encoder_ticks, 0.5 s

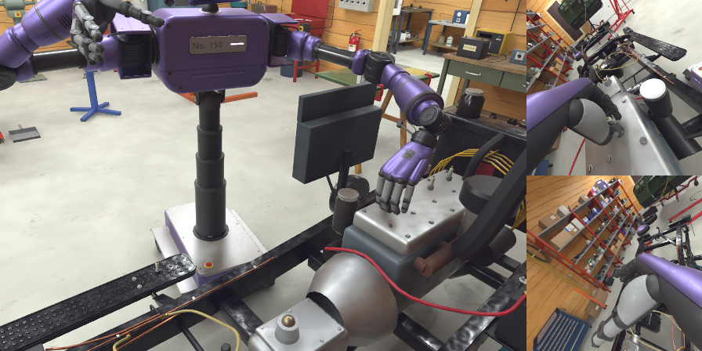R joints 73 75 -22 145 57 -98 148, 624 -460 1492, 85 46 -27, 43 -89 -14, 168, tips 26 -19 216, 37 182 218, 7 183 219, -22 184 213, -49 181 180. L joints 86 37 -94 57 123 -64 -68, 910 361 900, -1 2 -100, -22 97 3, 15, tips 26 -59 218, 37 -102 219, 7 -100 220, -22 -100 213, -48 -102 191. Torso joints 494. Camera 1799 -674 1677, -77 43 -47, 46 88 5
2883,2901,1800,3696,2698,935,3727,168,26,-19,216,37,182,218,7,183,219,-22,184,213,-49,181,180,3029,2469,977,2691,3452,1321,1274,15,26,-59,218,37,-102,219,7,-100,220,-22,-100,213,-48,-102,191,494

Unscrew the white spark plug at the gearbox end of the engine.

2885,2900,1799,3695,2697,932,3727,168,26,-18,216,37,182,218,7,183,219,-22,184,213,-49,181,180,3111,2560,832,2918,3292,1602,1769,0,28,-82,211,36,-90,216,7,-94,217,-22,-96,213,-48,-99,191,493
